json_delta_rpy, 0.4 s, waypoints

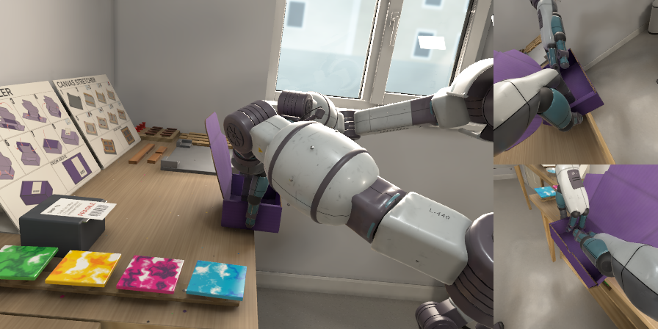R 664 -64 888, -33 16 -93, 83 52 -21, 27, tips 73 128 92, 38 177 119, 3 174 141. L 757 91 873, 1 8 -100, 3 100 8, 4, tips 21 -40 153, 25 -63 154, 5 -64 152. Base. Camera 798 867 1227, -2 -96 -28, -99 -1 10

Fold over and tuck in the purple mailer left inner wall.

{"right": {"position": {"x": -0.1, "y": 0.1, "z": 0.8}, "rotation": {"roll": -0.3, "pitch": 0.6, "yaw": 0.1}, "grip": 0.29, "thumb": {"thumb_x": 0.1, "thumb_y": 0.2, "thumb_z": 0.0}, "index": {"index_x": -0.1, "index_y": 0.2, "index_z": 0.8}, "middle": {"middle_x": 3.3, "middle_y": 15.6, "middle_z": -15.0}}, "left": {"position": {"x": -0.2, "y": 0.4, "z": -0.8}, "rotation": {"roll": 0.2, "pitch": -0.1, "yaw": 0.1}, "grip": 0.00, "thumb": {"thumb_x": 3.7, "thumb_y": -28.6, "thumb_z": -10.4}, "index": {"index_x": 2.9, "index_y": 17.6, "index_z": -7.8}, "middle": {"middle_x": 0.7, "middle_y": 5.9, "middle_z": -2.9}}, "base": {"forward": -0.1, "left": 0.0, "turn_left": 0.0}}
